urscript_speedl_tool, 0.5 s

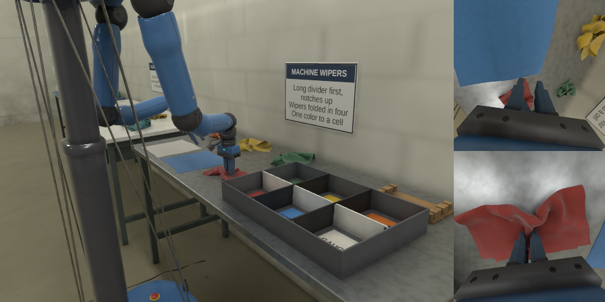R -10 498 1343, 1 100 1, -70 0 71, 11. L -147 390 1497, 49 87 7, 80 -48 36, 24. Base. Camera 512, -1 29 96, 100 5 0

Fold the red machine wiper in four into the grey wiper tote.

speedl(in_tool([0.000, -0.001, -0.014, 0.00, 0.02, 0.00]), a=5) # right
rq_move(238) # right
speedl(in_tool([0.000, 0.000, 0.000, 0.00, 0.00, 0.00]), a=5) # left
rq_move(189) # left
set_base([0.000, 0.000, 0.000])
